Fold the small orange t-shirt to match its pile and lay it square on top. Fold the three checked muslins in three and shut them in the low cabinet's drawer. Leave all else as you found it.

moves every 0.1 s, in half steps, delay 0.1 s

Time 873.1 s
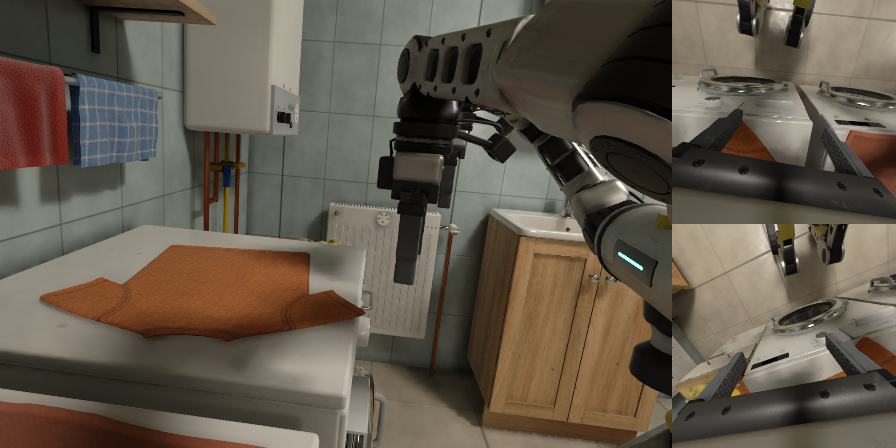C513 R552531441500600500473500404110e610488482 L523539367500600500474500404110e538495297

hold
R500496500 L500496500
R500488500e500488500 L500488500e500488500
R500476500e500474500 L500476500e500474500
R500466500e500464500 L500466500e500464500
R500456500e500460500 L500456500e500460500
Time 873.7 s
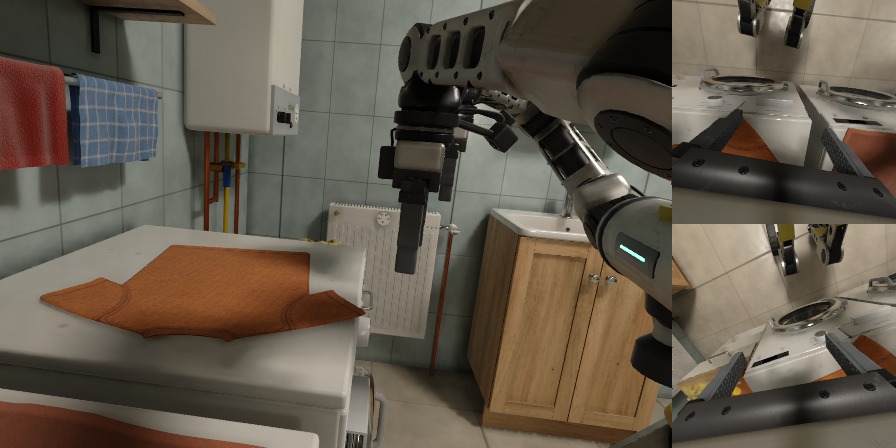C513 R552526441500600500473500404110e610483482 L523534367500600500474500404110e538490297

R500448500e499456498 L500446500e501456502
R500452500e499456498 L500452500e501456502
R500456500e500458500 L500456500e500458500
R500458500e500458500 L500458500e500458500
R500458500e500458500 L500458500e500458500
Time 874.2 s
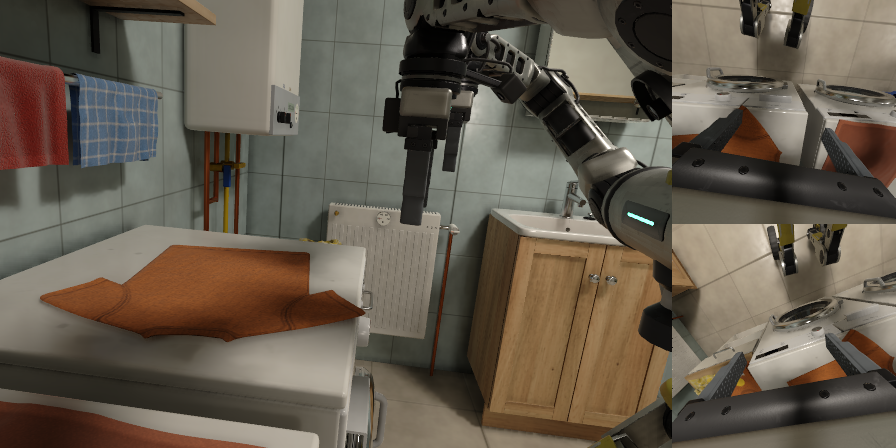C513 R552512441500600500473500404110e610472482 L523520367500600500474500404110e538479297

R500462500e500458500 L500462500e500458500
R500460500e500458500 L500462500e500458500
R500458500e500458500 L500460500e500458500
R500458500e500458500 L500458500e500458500
R500458500e500458500 L500456500e500458500
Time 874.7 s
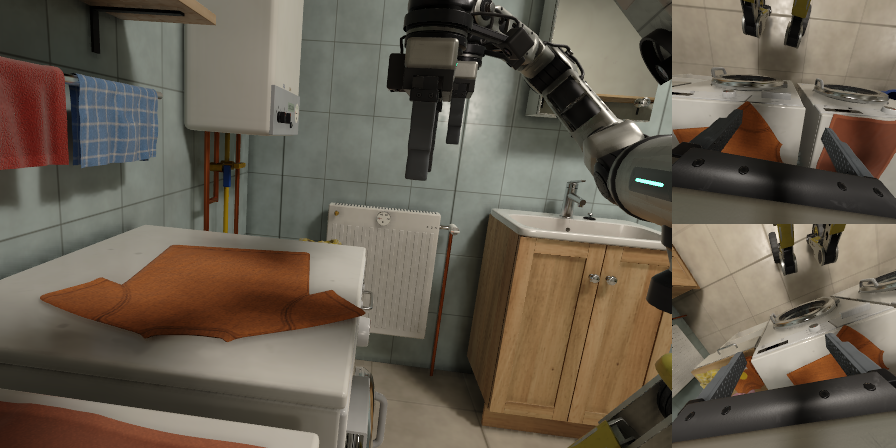C513 R552500441500600500473500404110e610460482 L523509367500600500474500404110e538467297

R500460500e500458500 L500458500e500460500
R500460500e500460500 L500460500e500460500
R500460500e500460500 L500460500e500460500
R500460500e500460500 L500460500e500460500
R500462500e500460500 L500462500e500460500
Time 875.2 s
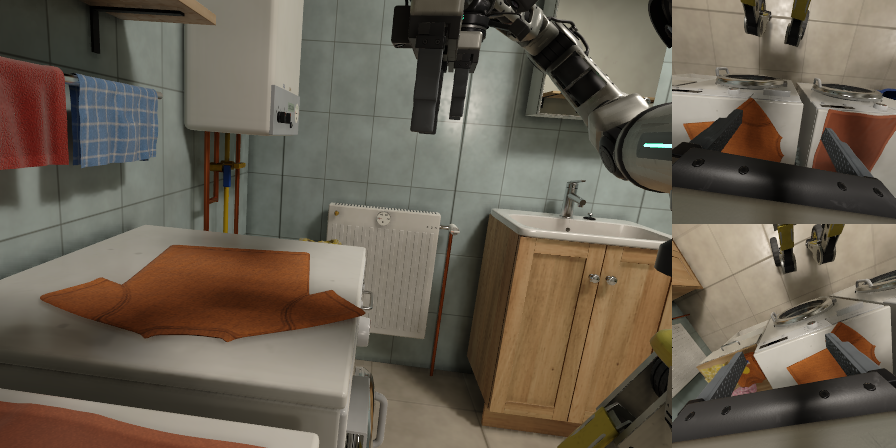C513 R552489441500600500473500404110e610449482 L523498367500600500474500404110e538456297

R500470500e500462503 L500470500e499462498
R500482500e500472503 L500482500e497472497
R500492500 L500494500
R500498500 L500498500
hold
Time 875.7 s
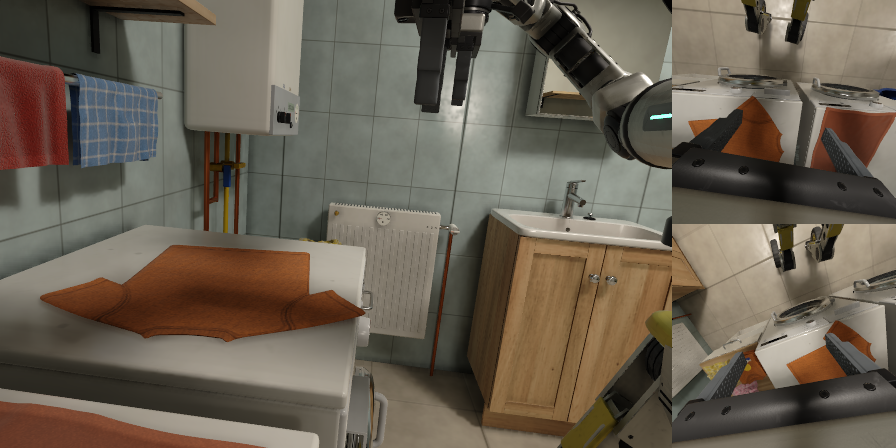C513 R552486441500600500473500404110e610443482 L523495367500600500474500404110e538450297

hold
hold
R482488516505504512500 L479482494502498511500
R465476530510510521500 L457466490505498524500
R461470534511512525500 L450460485506496529500
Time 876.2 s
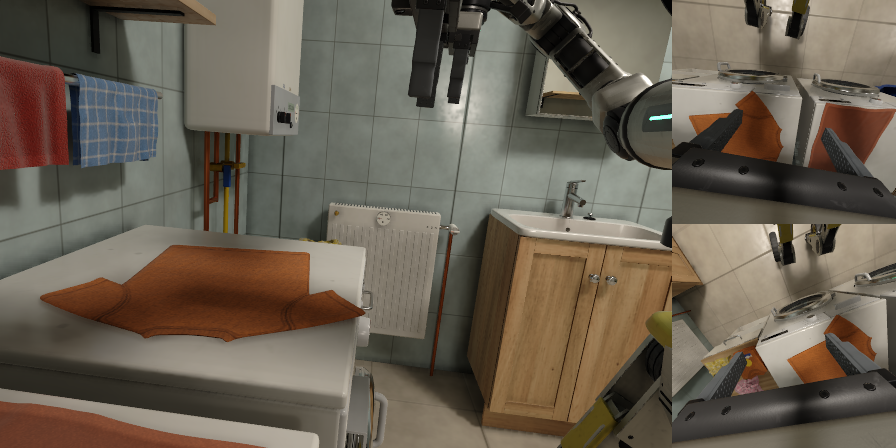C513 R548483444492600503470501405110e611443482 L518491366491600502474500403110e539449296

R458470534512510526500 L450460485505496527500
R458470534512510526500 L448458486505496527500
R458470534512510526500 L448460486506498529500
R459470535512510526500e501504504 L450460485508496527500
R459468535512512526500 L450458485508496527500
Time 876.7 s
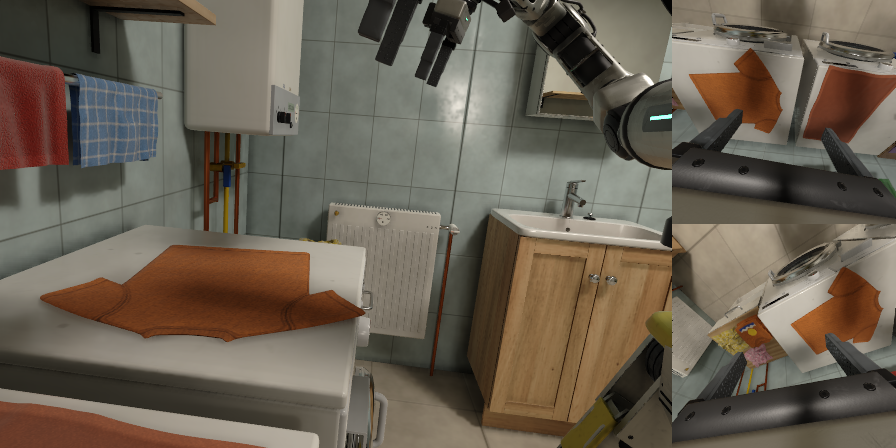C513 R536474454468593518459503409110e612443482 L503479361464593508479500402110e542448291

R459468535512512526500 L448458486506496529500
R461468534512510526500 L450458485505496527500e515492487
R461470534512510526500 L452458484505496527500
R461468534511510528500 L453456485506496529500
R461468534512510526500e492510507 L451458487506496529500
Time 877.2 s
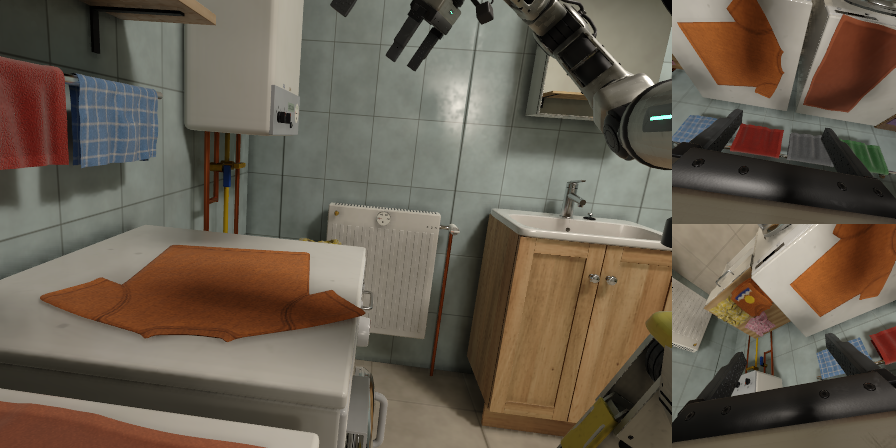C513 R526467463450581530451502413110e613443482 L491468358443581511482500402110e546447288

R465470533511510525500e490510506 L454460487505498527500
R476482521506508516500 L471474491503498516500
hold
R500500500
hold
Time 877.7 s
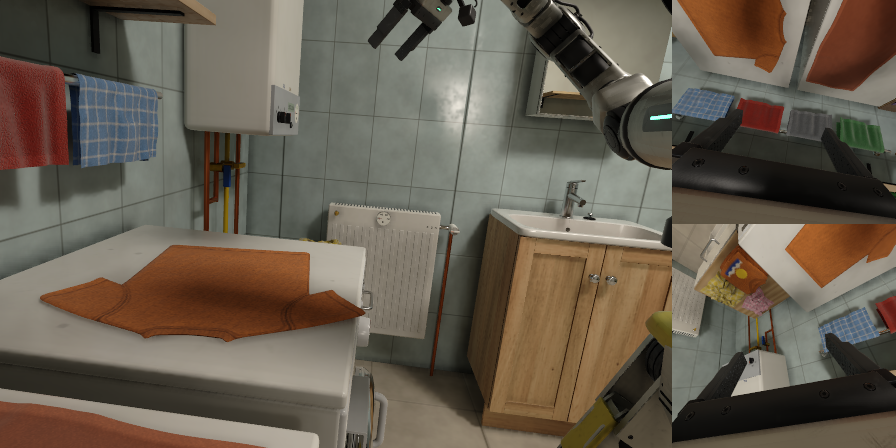C513 R521463467443573537446500416110e611444483 L485463356433573512483500401110e546447286

hold
hold
R493524525498496494500 L491514523498502494500
R486550552495492485500 L484528546497504487500
R481564567493492482500 L479536558496504483500
R481562564491492484500 L482534555496502483500
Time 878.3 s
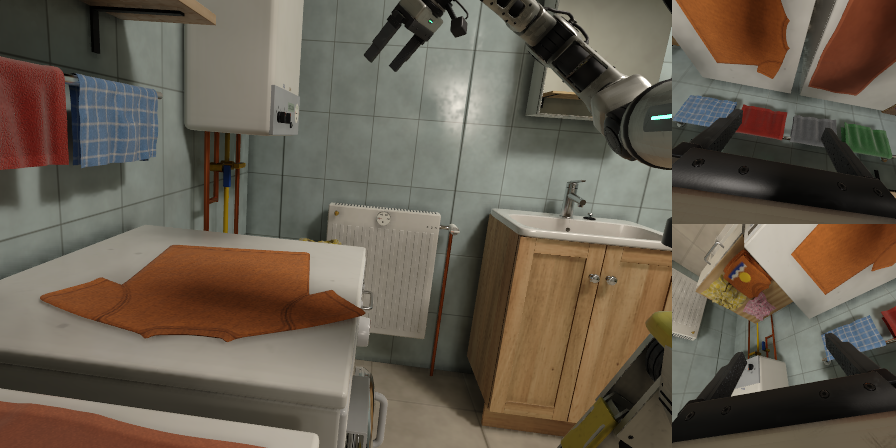C513 R518471476448579532450501414110e610449487 L482467364439579511481500402110e542446294

R485558558493490485500 L484532551496502483500
R485556558494490484500 L482532553497502484500
R484558561494492484500 L482534555497504484500
R483558560491492484500 L482534553497504484500
R483558560493492485500 L482532553496504483500
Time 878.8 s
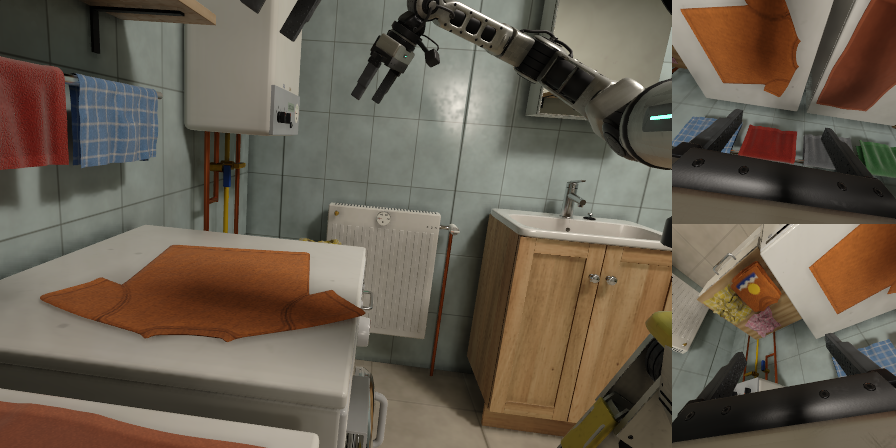C513 R513489494459589521458502409110e606457491 L476477380455589509478499402110e535448312

R483558560494492484500 L482532553496502483500
R484558561494492484500 L483534554497502484500
R486554557494492484500 L482530550497504484500
R490538540496494490500 L486520536498502489500
R493520522498496494500e485502492 L493512519500500494500
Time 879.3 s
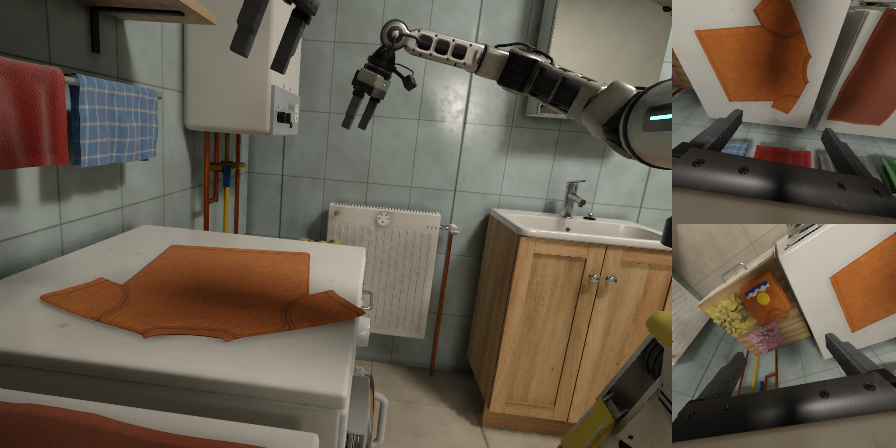C513 R510502508470594513465502406110e597463490 L472485392468594507476499403110e533454333

R496510514 L496506511500500497500
R498510513500500497500 L496506511500502497500
R497516515499498496500 L496508514499502496500
R495514515499498496500 L495508512
R492510509499496496500e482522497 L495506512497500497500
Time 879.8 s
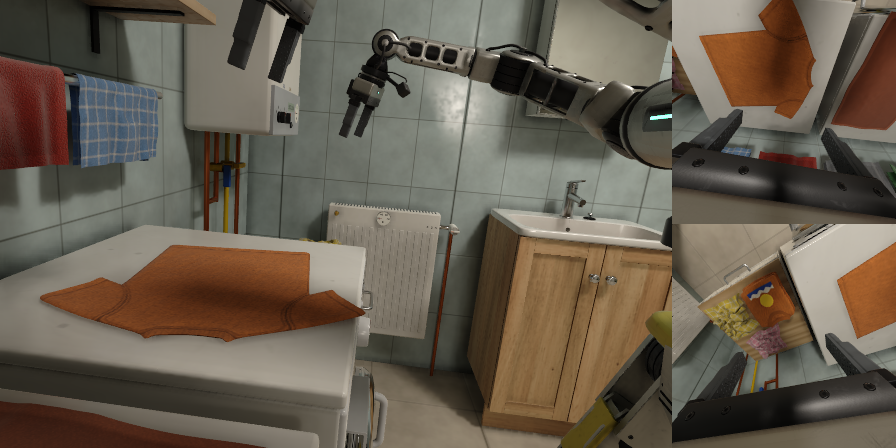C513 R509505512472595512466502406110e593464488 L471487395471595507475500403110e533456339

R492510509e478548506 L496506511499500496500
R500514516497500497500e484556509 L494510518499500496500
R505512515e490536506 L491512521498500494500
L494510518499502496500e535530592
L499508508e522518555
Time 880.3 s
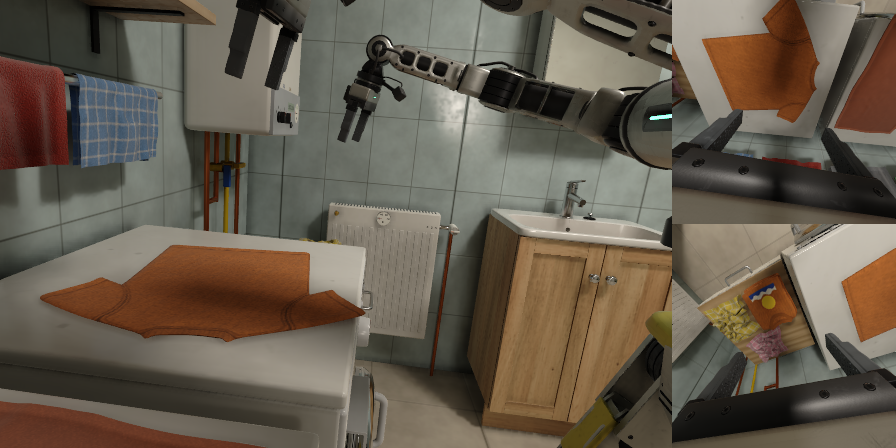C513 R509508514474596510467501405110e590473490 L470489399476597506474500403110e538462357

L500500500500500500500e507506518
hold
hold
hold
R500502494498508501497 L501504502501490502497e482488460
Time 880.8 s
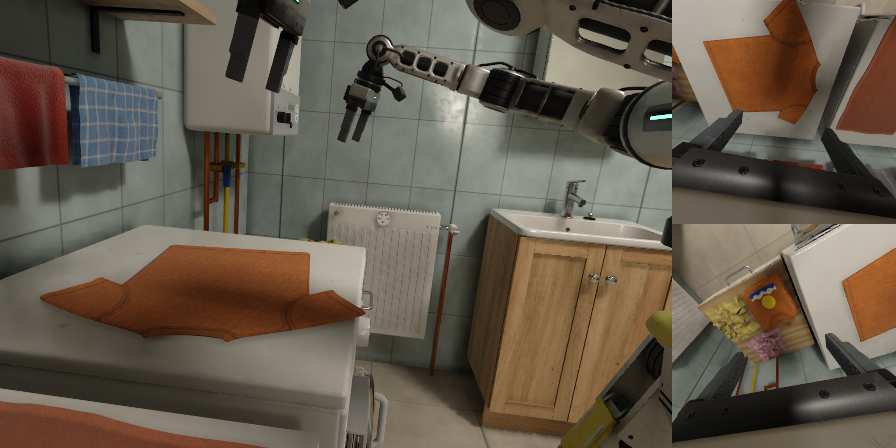C513 R508508514474596510467502405110e590473490 L470489399476597506474500403110e539463359

R499504490497516503500 L506508500504482502500
R499504490495518504500 L507506499506478500500
R501508486494522505496 L511510501506472500496
R501512483491532508500 L517516504507462502500
R500514476489538509496 L520522501510452502496
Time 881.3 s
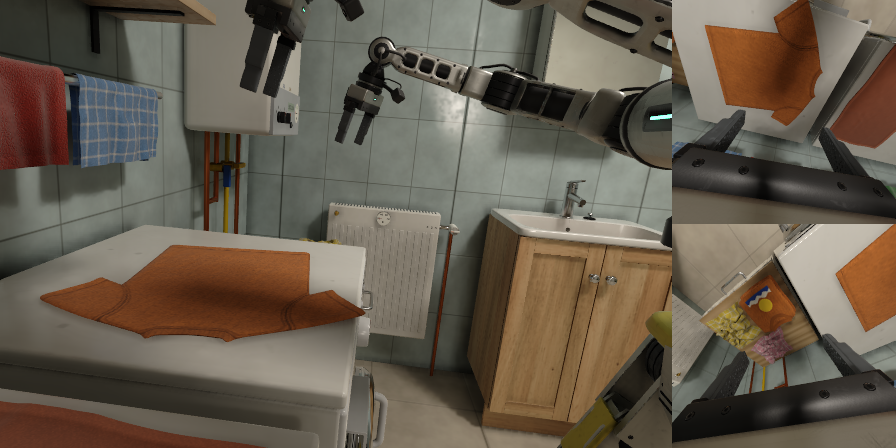C513 R508510511472595511449495414103e593474491 L473492400473596504499504400103e534459346

R499514472487542509500 L521524503513444502500
R499516472485548510495 L522526504515440503495
R501516470484550512500 L525528505517438504500
R501516467482552513494 L527528503517434504494
R500518466482556513500 L527530503518430506500
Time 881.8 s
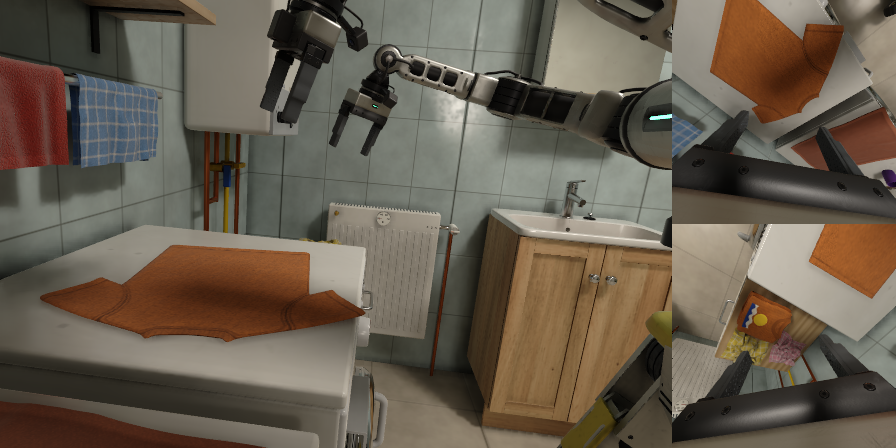C513 R508514502467594511418478446088e597477494 L479500401468595500552518416088e532458339

R500520466479558513494 L528532505519428507494
R500520463478558514500 L528532505522426507500e505488493
R500520463478558514494 L530532503523424509494
R501520462476560515500e510502505 L531534505523424509500
R500520460473560515494 L531534505526424509494
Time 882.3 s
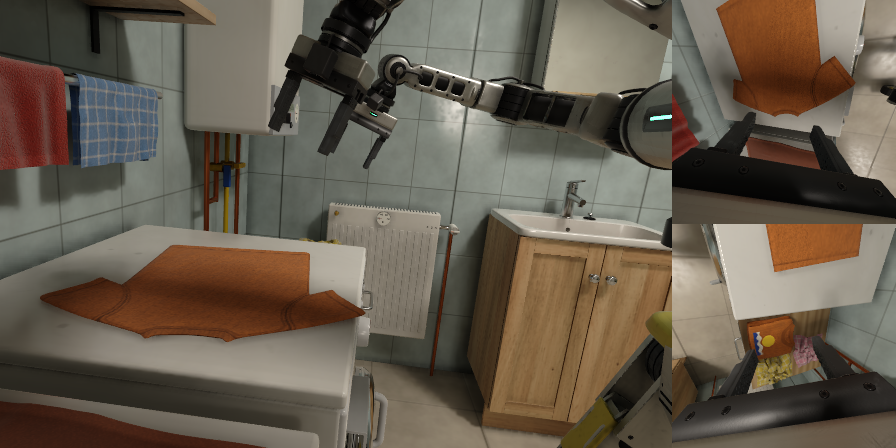C513 R508519492462592512408461502076e600479496 L487509402462593495590535474076e533455337

R498520462473560515500 L531534505528424510500
R500522460473560515494 L531534505529424512494
R501520462472560516500 L532534507529424512500
R500520463471560515494 L531534505530426513494
R500520463471558515500 L531534505529426515500
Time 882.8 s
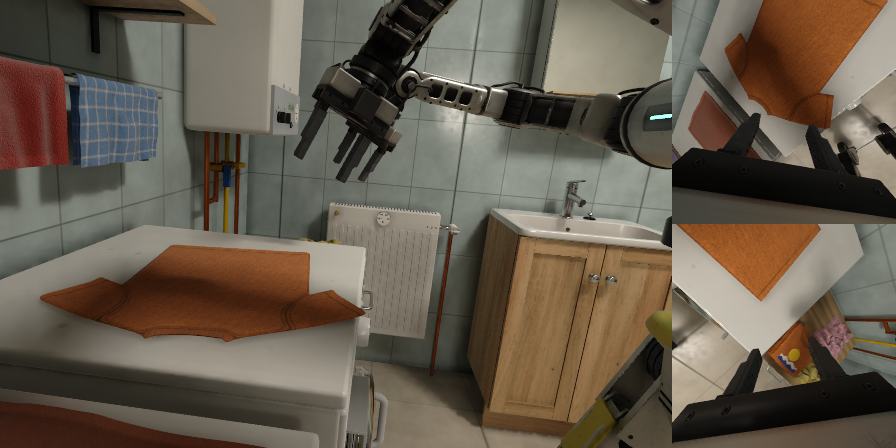C513 R509525482456589512432458560058e601482497 L495518403457590491578542547058e534454339

R498518462471556515494 L528532505530428513494e513492524
R501520465471554515500 L528530505532432515500
R500518466472552514495 L528530505529436515495
R500518466472550514500e497506500 L527530503529438515500
R499518469474546512496e496500498 L524528503529440515496
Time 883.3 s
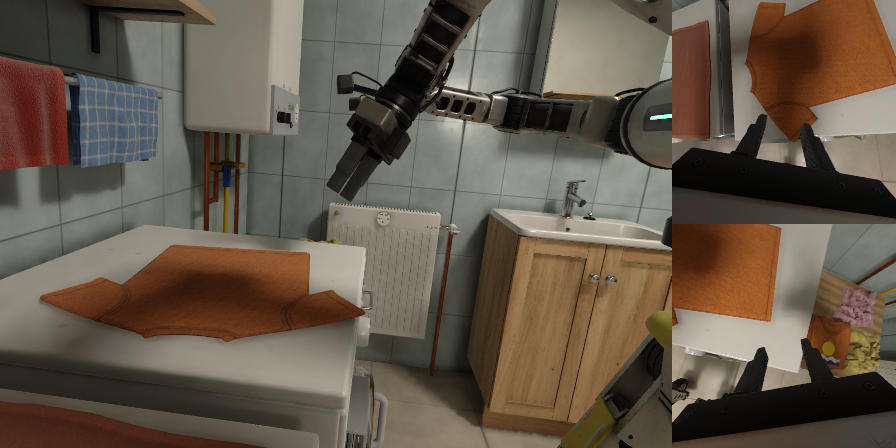C513 R508530472450586513476472593047e601484497 L503527405451586486527530592047e537453345

R501516470474544512500e497508500 L524526503529444515500
R499512472475540511496e493508498 L522524504526448515496
R500514473477538510500e493508498 L522522504525454513500
R500514476479534510497 L518520503522458510497
R501512480481530509500 L515518503519464510500
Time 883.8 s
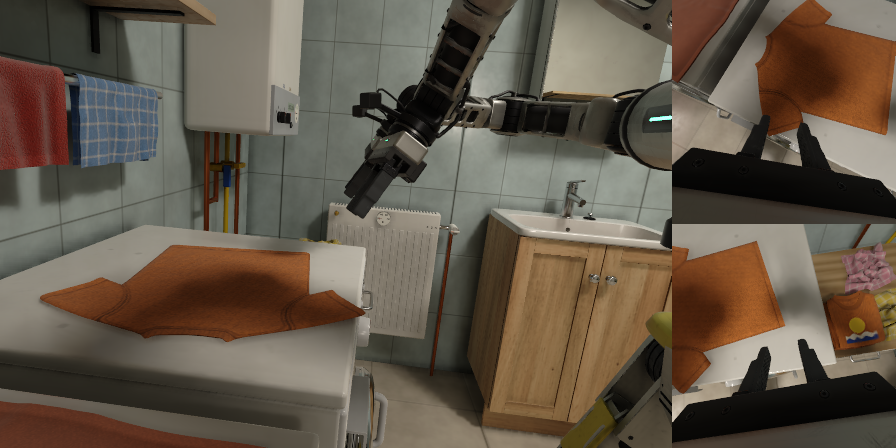C513 R508534464446583513517495598036e599487496 L509533406447583483476505597036e540453351

R501506486487520506500 L511514501515474508500
R499502493494508502500 L507506502507488505500
R499500498498502501500
hold
hold
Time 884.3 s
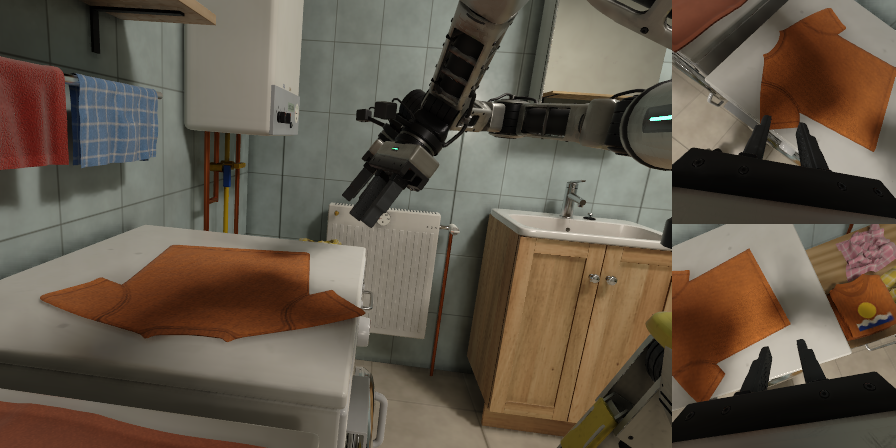C513 R508535463445582513523501597036e599488496 L511535406446582482468500595036e541454353

B500500498
B500500493
B500500485
L500500500 B500500476
R501500502 B500500468
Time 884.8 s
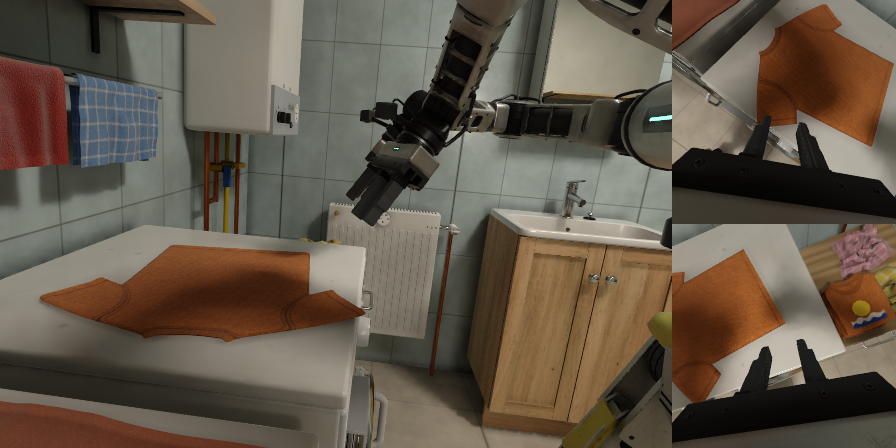C513 R512535467445582515527500596036e604488497 L512535411446583485472500596036e540454356

L501500502 B500500461
R501500502 B500500454
B500500448
B500500442
B500500436
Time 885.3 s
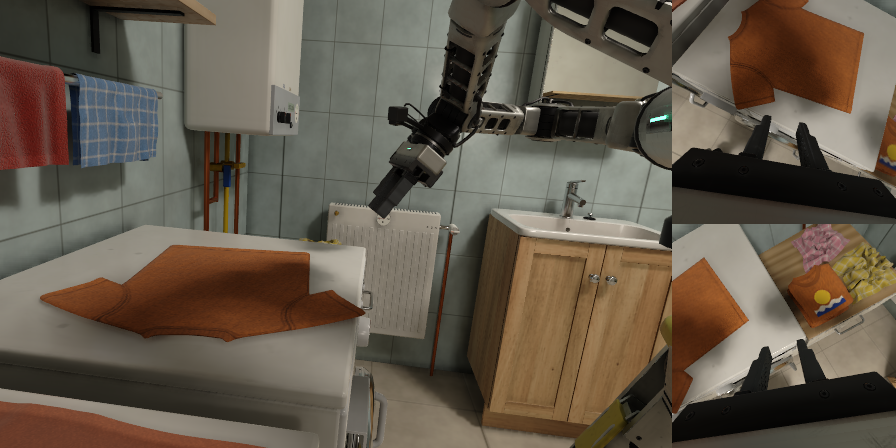C513 R532535486449582525544500590036e628488498 L521535430444582494490500599036e539454372

R501500502 B500500431
L501500502 B500500426
B500500423
B500500420
L500500500 B500500419
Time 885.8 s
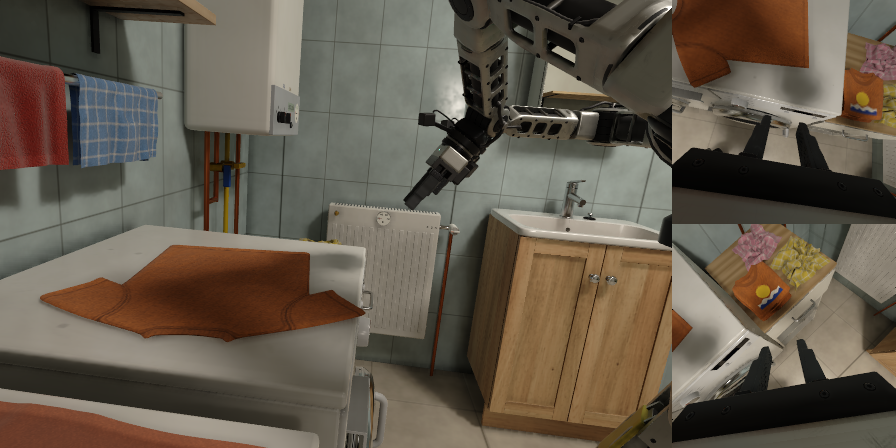C513 R568535507458582538568500574036e664488492 L542535456444582510518500598036e543454395

B500500418
B500500417
B500500417
B500500419
L500500500 B500500421
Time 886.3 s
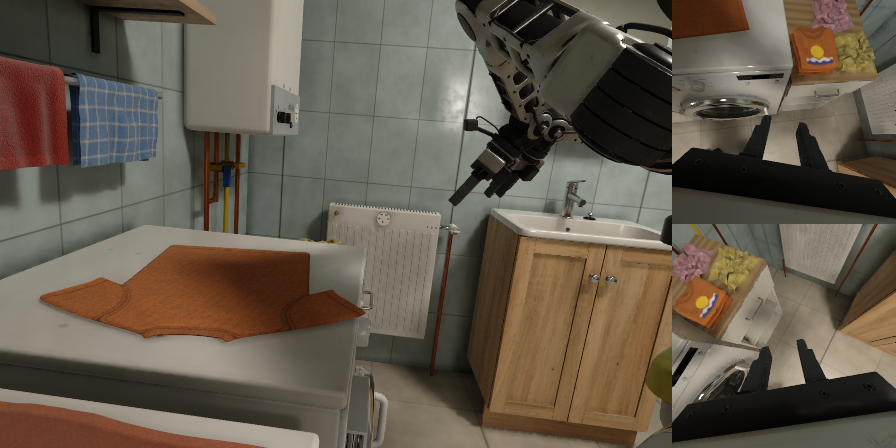C513 R618535518473582550588501547036e699488474 L576535479451582528550500587036e555454419

B500500424
B500500428
B500500432
B500500437
B500500442
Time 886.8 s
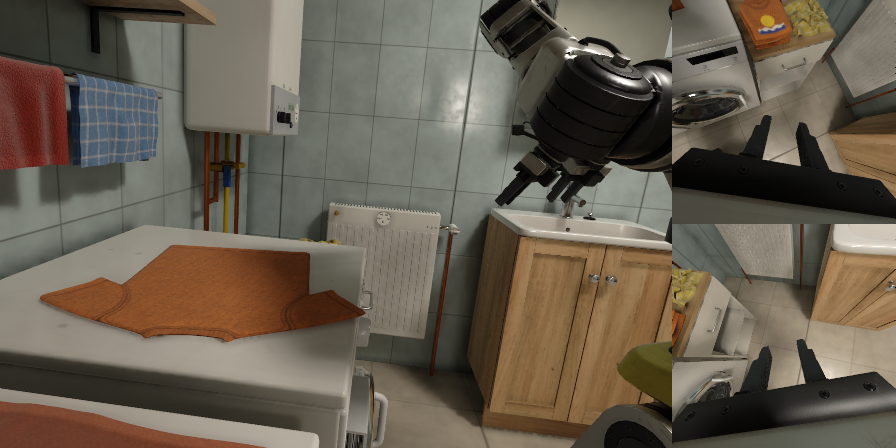C513 R653535515486582555597501524036e724488450 L604535487459582539569500572036e571454435

B500500449
L497500500 B500500455
R497500500 B500500463
B500500470
B500500478
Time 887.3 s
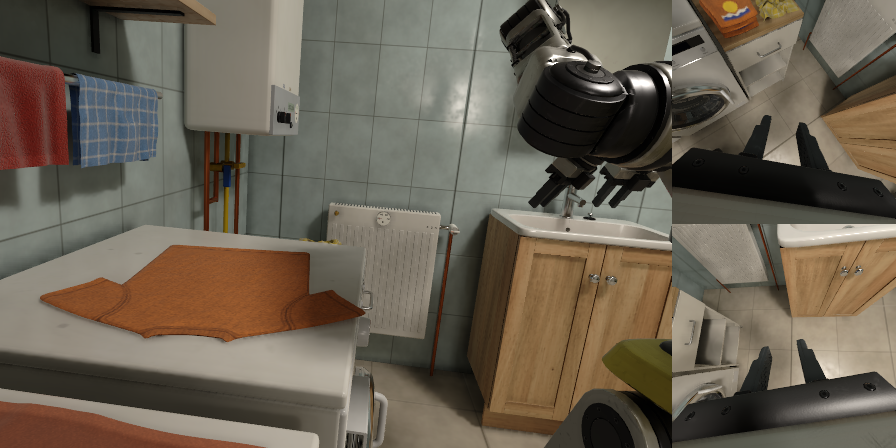C513 R676535508495582557600501509036e736488433 L622535489466582545580500560036e581454443

B500500486
R498500501 L497500500 B501500494
B508500499
B521500500
L501502504 B536500500
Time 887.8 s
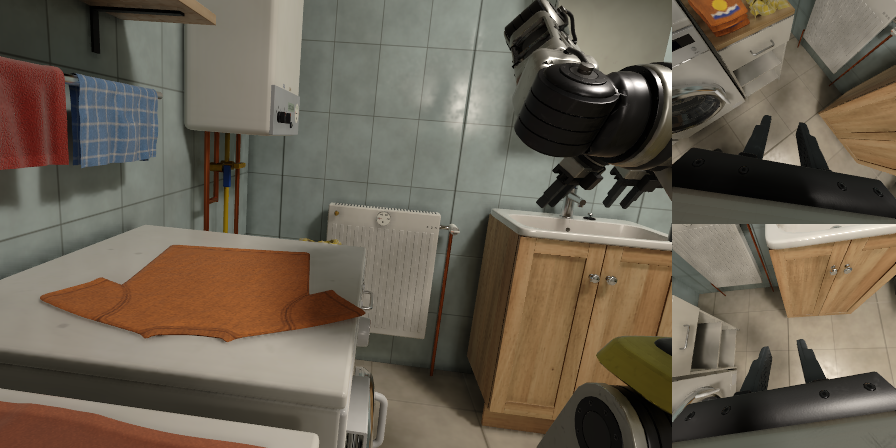C513 R679534510496582557600500506036e737488434 L625534492467582547582499558036e583454448

B548500500
B555500500
B556500500
B550500500
B539500500
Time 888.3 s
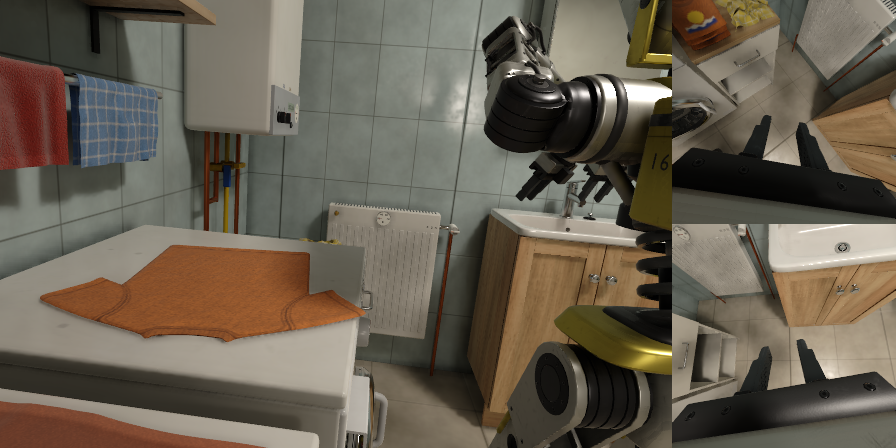C513 R678535539496583556600500506036e736488462 L624535521467583546581500558036e582454476

B525500499
B510500500
B500500504
B497500510
B499500517
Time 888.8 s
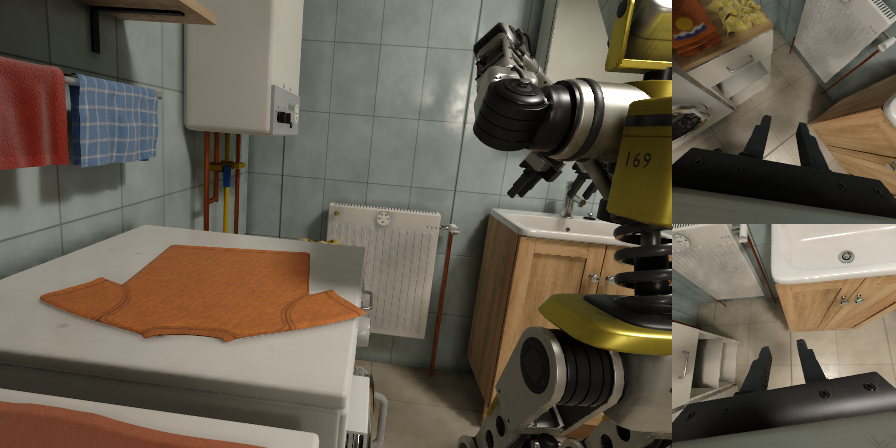C513 R675534546495582557600500508036e735488470 L622535526466582546580500560036e581454482

B500500524
R498502501 L498500501 B501500531
R497500500 B501500538
L497500500 B501500544
B500500549
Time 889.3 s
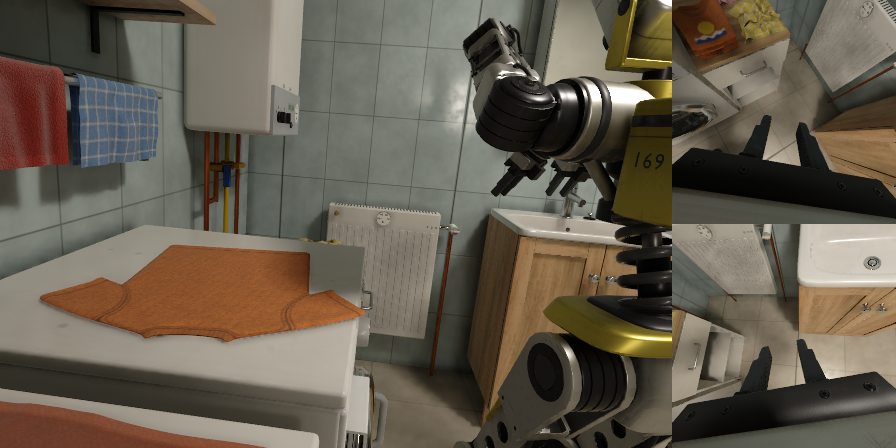C513 R658535552488582556598500520036e726488484 L607535526461582541573500569036e572454476

B500500554
R499500498 B500500559
B500500564
B500500569
B500500573
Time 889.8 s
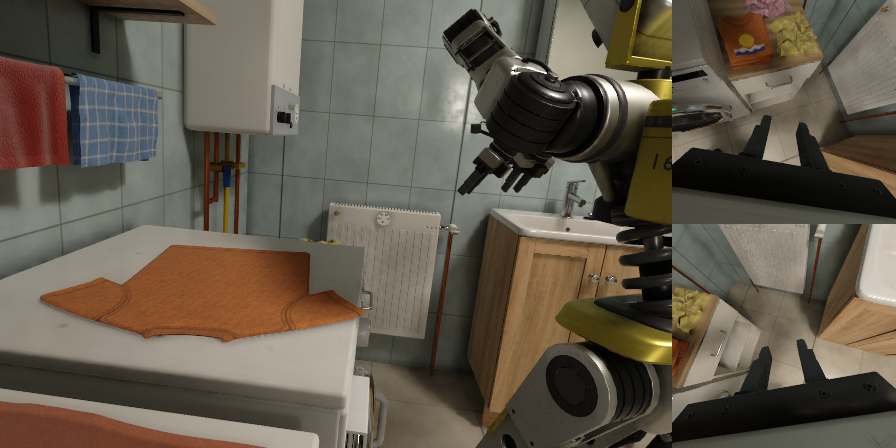C513 R624535556476582551591500542036e706488506 L581535519453582531555500584036e558454462

L499500498500498500500 B500500576
R498498501 B500500579
B500500581
R499500498500498500500 B500500582
B500500583
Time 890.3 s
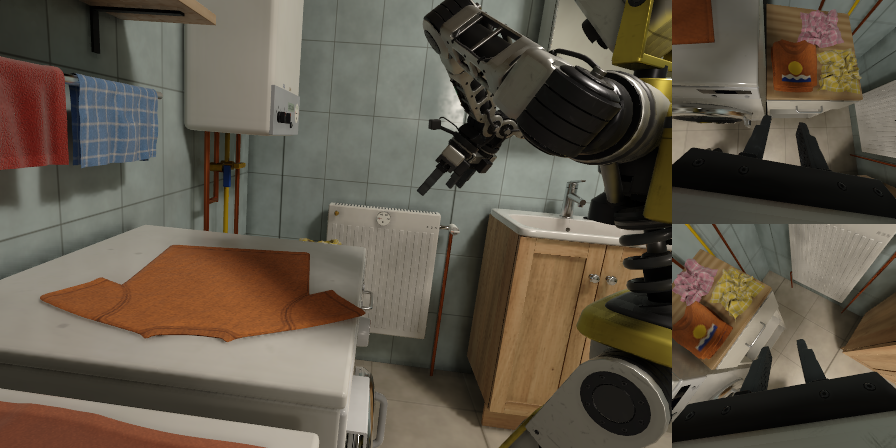C513 R576535548460583540572500570036e673488526 L547535499445583514524500597036e545454441

R500500500 B500500584
B500500585
B500500584
B500500582
B500500580
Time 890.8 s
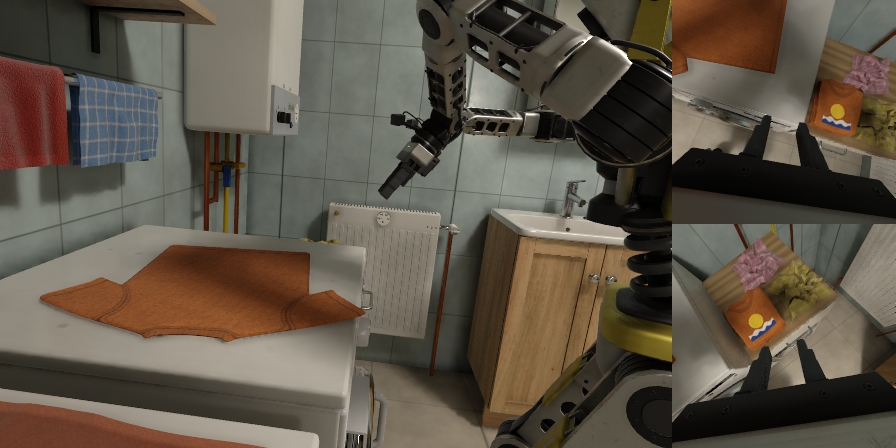C513 R538535529451583527549500587036e634488536 L524535474444583498495500600036e538454415

B500500579
B500500576
B500500572
B500500568
B500500564
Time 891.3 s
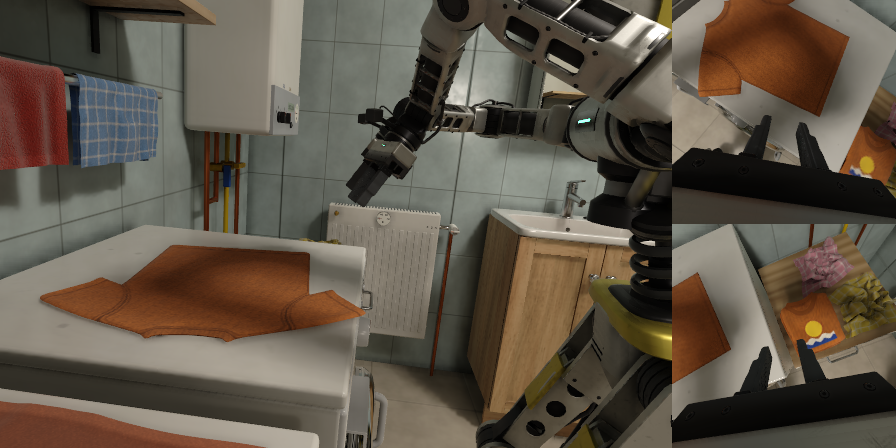C513 R505535498445583511520500598036e597488534 L509535441447583481465500594036e540454391

B500500559
R501500502 B500500554
L500500503 B500500549
B500500543
B500500536
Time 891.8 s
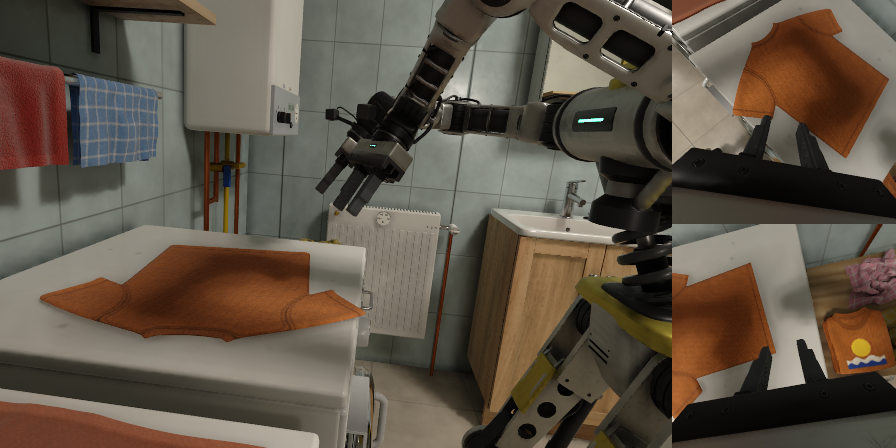C513 R491535476444583501503500600036e573488527 L504535421451583472449500586036e545454375

R501500502 B500500530
R501500502500502500500 B500500524
R501500502 B500500517
R501500502 L501500502500502500500 B500500509
hold
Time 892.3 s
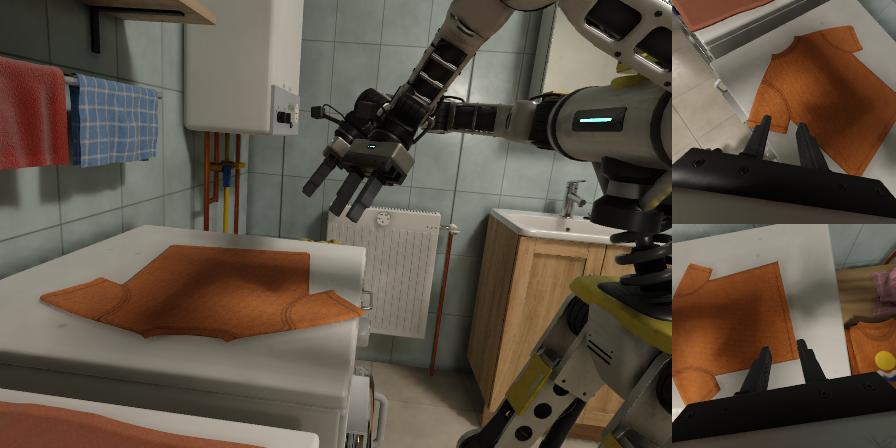C513 R486535466444583497496500600036e564488522 L504535411453583468443500582036e548454369

hold
hold
hold
R500536497 L499536496e481534493
R499574496 L496574493e469558495
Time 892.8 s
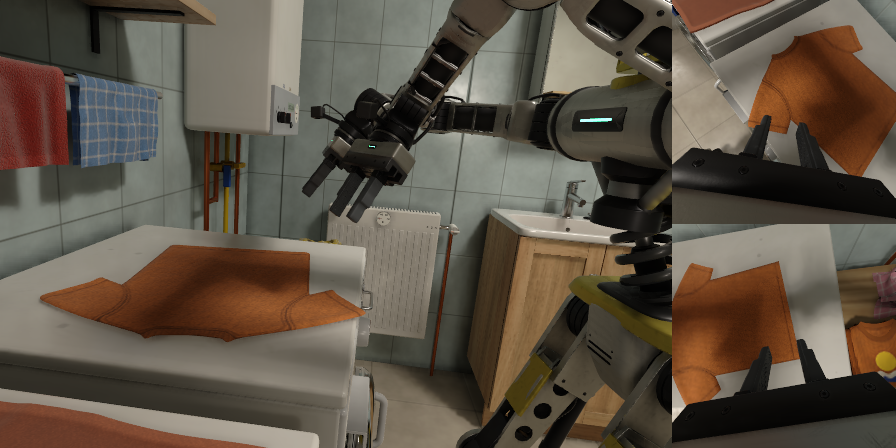C513 R487537466443582497496500600036e564489522 L504537411453582468443499583036e546456368

R498590494 L495590491e466572495
R498586494 L495586494e472570498
R500586494500498500500 L496586493e475576495
R500582494 L496582493e478580490
R500558497 L498558494e485562489
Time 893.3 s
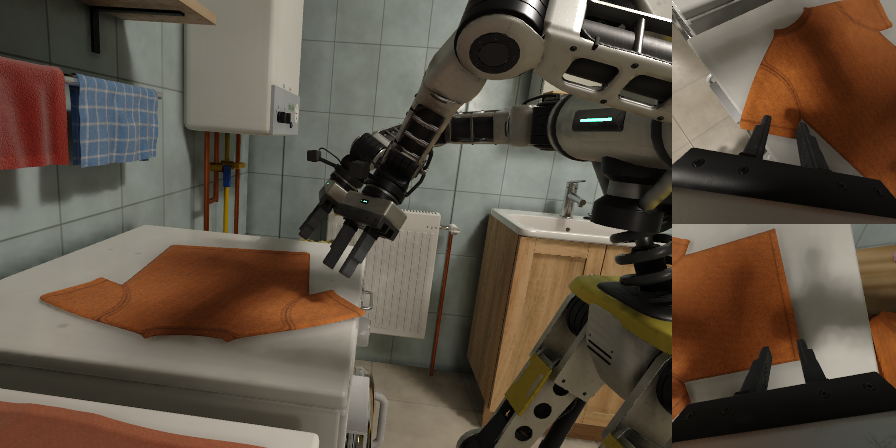C513 R486563464444583497495500600036e561498520 L503563409454583468443500582036e539477367

R502528499 L502530499e493534495
R501514502 L502514499
R500514500 L500514500
R499516498 L500516500
R500514500 L500514500
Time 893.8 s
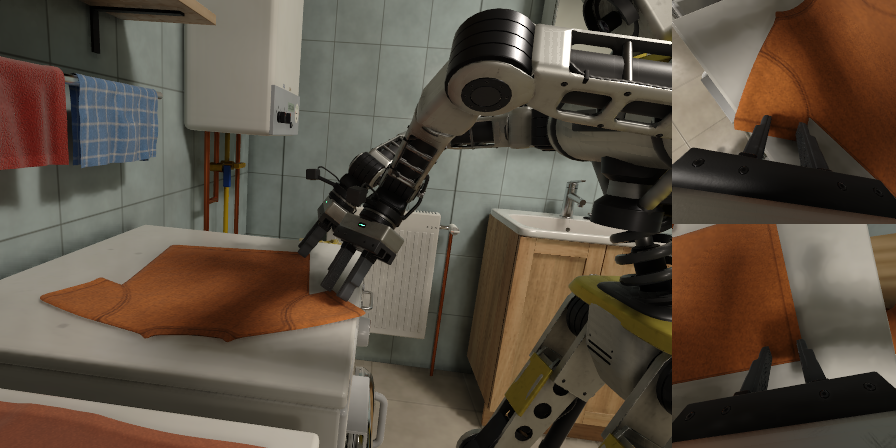C513 R486567464444583497495500600036e561500519 L503567409453583468443500582036e538483366

R500508500 L500508500
hold
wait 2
R500504500 L500506500
R500506500500500500495 L500506500500502500495
R502506499
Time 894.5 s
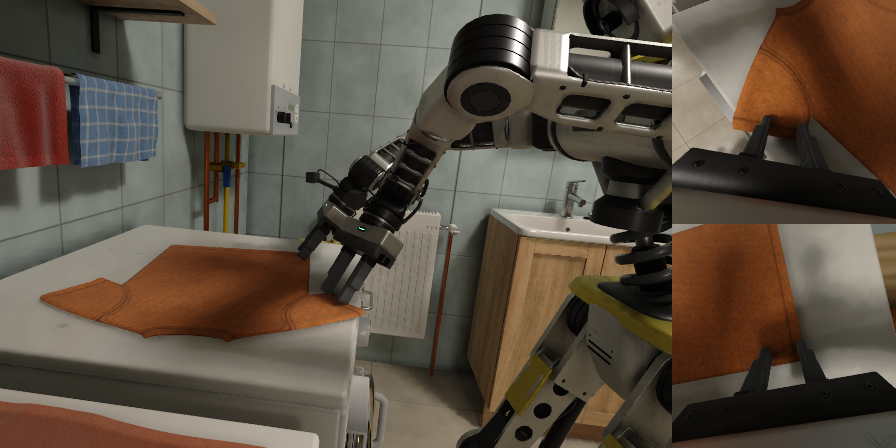C513 R486568464444582497495500600036e561501519 L503568409453582468443500582035e538483367

R502506496500500500496 L500506500500500497496
R500506494
R500506494499500498495 L500506500502500499495
R500506494
R500506494500500497496 L500506500500500500496
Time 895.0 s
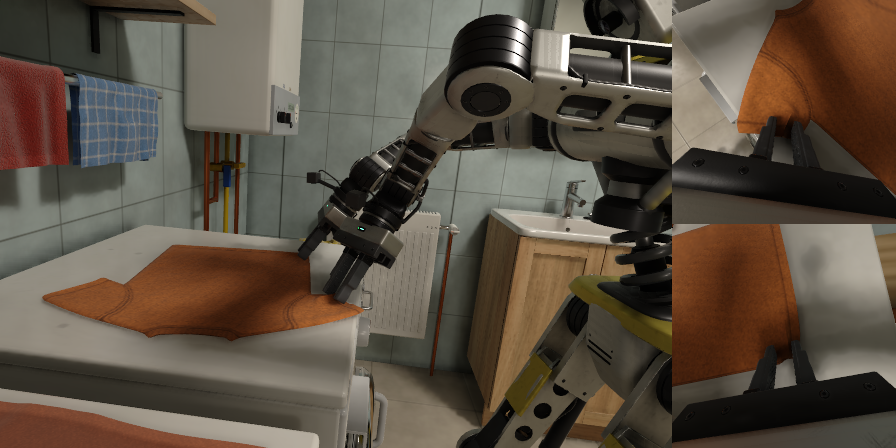C513 R486568463443582497495500600022e560501518 L503568409453582468444500583022e538483367

R500506494
R499506496499500498495 L500506500500500500495
R500506494
R500506494500500500496 L500506500502500499496
R500506494
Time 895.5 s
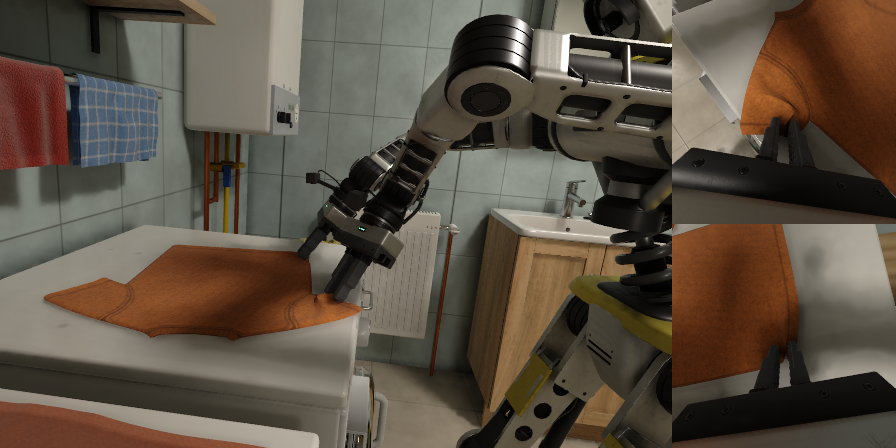C513 R486568462443582497495500600009e560501518 L503568409453582468444500583010e538483367

R500506494499500498497 L500506500500500497497
R500506494
R500506494
R500506494
R500506494
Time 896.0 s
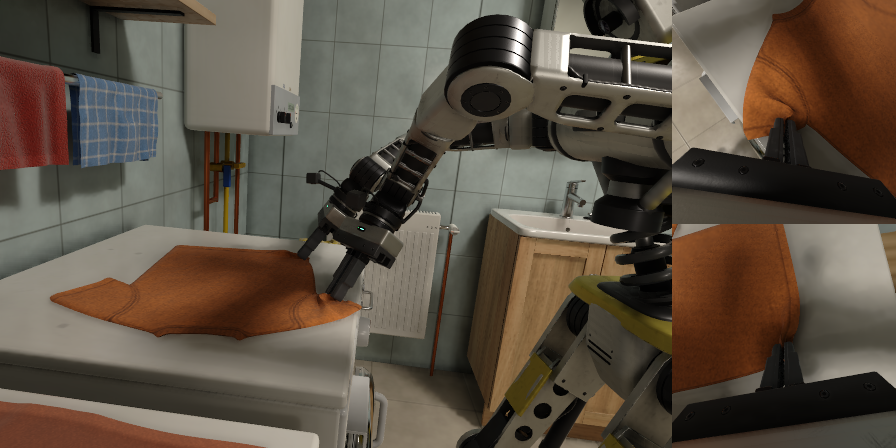C513 R486568461443582497495500600004e559501517 L503568409453582468443500582004e538483367

hold
hold
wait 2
R504500499 L506502500
R509494498500500497500 L510496502
R510488499 L511490501
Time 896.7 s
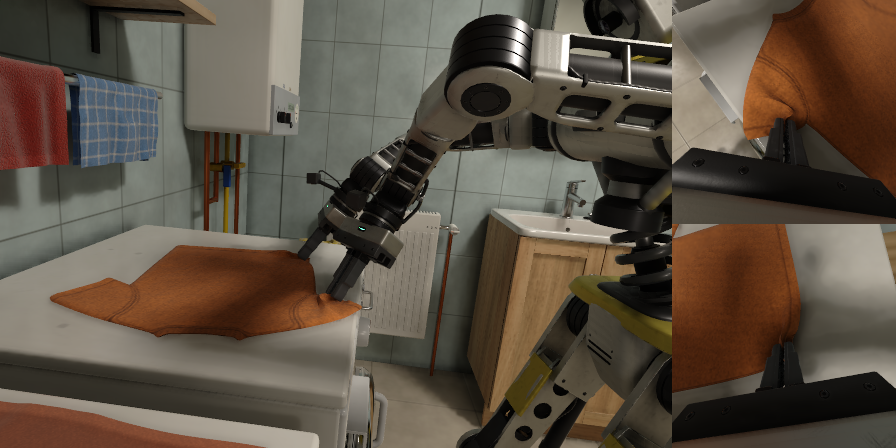C513 R487568460444583497495500600004e559501517 L503568409453583468444500583004e538483367

R513486499 L513486499500502500500
R521492500 L521490500
R528496502 L530496501
R532500504 L534500502
R534500502 L534500502
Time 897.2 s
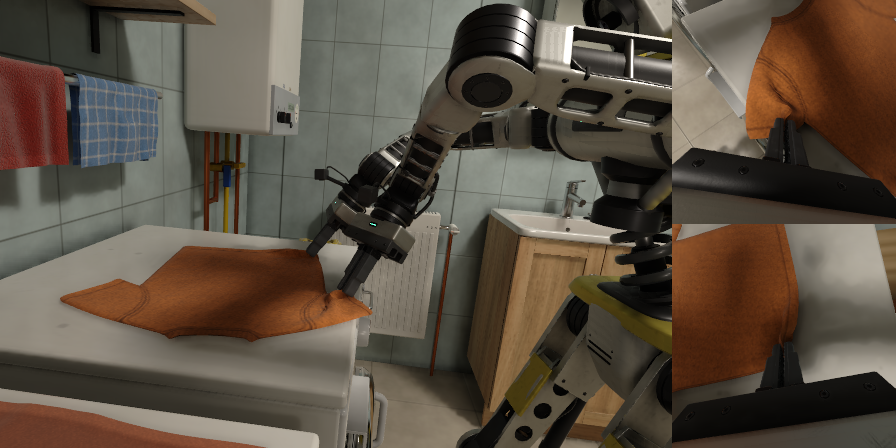C513 R494565460444583497495500600004e562501520 L510566409453583469444500583004e538480366

R533500501 L531498502
R531498502 L531498502
R531500502e512492511 L533500501
R533500501 L533500501
R533498501 L534500502
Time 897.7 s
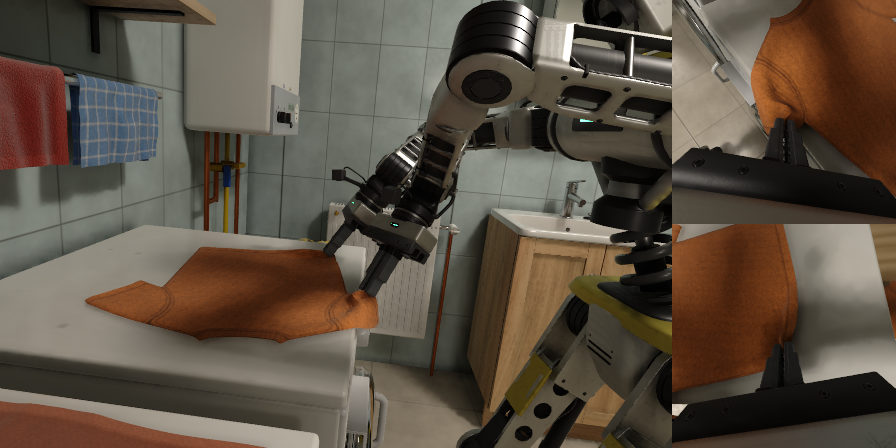C513 R502565461444583497495500600004e566500523 L519565409453583469444500583004e538480367

R534500502 L534500502
R534500502 L533500501
R533500501 L533500501e500506503
R533500501 L534500502e496520495
R530500501 L530500501
